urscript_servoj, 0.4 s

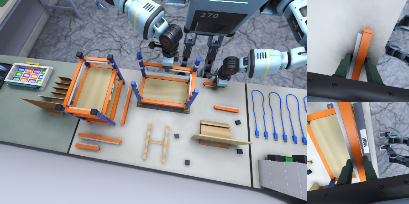R joints 141 49 -117 118 -77 77 -28, 433 -232 198, 0 -1 -100, -100 -2 0, 25. L joints 113 22 -116 111 -100 66 5, 397 74 18, 0 0 -100, -100 -7 0, 36. Torso joints 436. Base. Camera 859 -201 834, -33 -11 -94, -18 98 -5
servoj([2.4612, 0.8550, -2.0479, 2.0613, -1.3399, 1.3525, -0.4893]) # right
rq_move(196) # right
servoj([1.9718, 0.3902, -2.0206, 1.9401, -1.7487, 1.1501, 0.0872]) # left
rq_move(172) # left
set_torso([0.436])
set_base([0.000, 0.000, 0.0000])

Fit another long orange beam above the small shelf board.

servoj([2.4435, 0.8628, -2.0540, 2.0646, -1.3571, 1.3346, -0.4913]) # right
rq_move(255) # right
servoj([1.9724, 0.3889, -2.0196, 1.9371, -1.7464, 1.1510, 0.0850]) # left
set_base([0.000, 0.000, -0.0001])
